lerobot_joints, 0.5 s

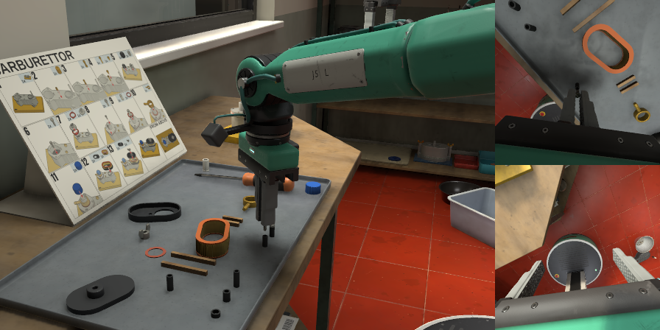R joints 101 37 -85 115 -77 96 -101, 487 -116 259, 0 0 -100, 0 -100 0, 110. L joints 88 104 -103 118 83 -76 75, 348 576 58, 1 0 -100, 87 -49 0, 8. Torso joints 578. Base. Camera -62 1171 404, 56 -75 -34, -80 -60 1
{"right_j1.pos": 101.0, "right_j2.pos": 36.9, "right_j3.pos": -85.4, "right_j4.pos": 114.9, "right_j5.pos": -77.3, "right_j6.pos": 96.4, "right_j7.pos": -100.9, "right_grip.pos": 100, "left_j1.pos": 87.9, "left_j2.pos": 104.2, "left_j3.pos": -103.0, "left_j4.pos": 117.6, "left_j5.pos": 83.1, "left_j6.pos": -76.1, "left_j7.pos": 75.0, "left_grip.pos": 7, "t1.pos": 578.2, "forward.pos": 0.0, "left.pos": 0.0, "turn_left.pos": 0.0}

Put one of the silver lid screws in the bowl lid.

{"right_j1.pos": 101.0, "right_j2.pos": 36.9, "right_j3.pos": -85.4, "right_j4.pos": 114.9, "right_j5.pos": -77.3, "right_j6.pos": 96.4, "right_j7.pos": -101.0, "right_grip.pos": 100, "left_j1.pos": 89.1, "left_j2.pos": 95.6, "left_j3.pos": -96.2, "left_j4.pos": 120.0, "left_j5.pos": 86.4, "left_j6.pos": -83.9, "left_j7.pos": 82.2, "left_grip.pos": 0, "t1.pos": 578.2, "forward.pos": -0.1, "left.pos": 0.0, "turn_left.pos": 0.0}
